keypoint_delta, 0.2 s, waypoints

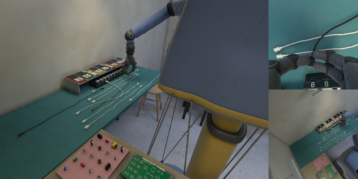R -19 576 1331, -1 99 16, -75 10 -65, 7, tips 0 -19 159, 15 9 159, -15 12 161. Base. Camera 629, 3 49 87, 100 -5 0

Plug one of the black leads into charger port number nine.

R496506524485500496500499499t500514492i500491495m500488493 B500499500
